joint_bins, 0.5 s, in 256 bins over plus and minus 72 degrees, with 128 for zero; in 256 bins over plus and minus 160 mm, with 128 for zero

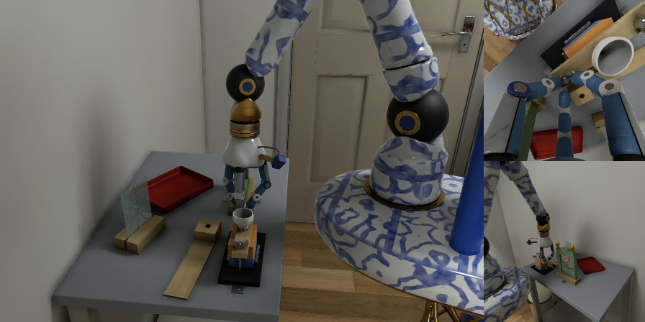R joints 14 20 39 132 -9 32 -10, 359 150 92, -5 13 -99, 76 64 5, 18, tips 0 -13 145, 19 7 148, -15 9 147. Torso joints 525. Base. Camera 29 888 608, 37 -81 -46, -91 -41 0

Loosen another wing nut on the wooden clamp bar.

145 135 150 128 108 131 71 28 128 126 129 125 127 127 128 128 128 128 128 128 128
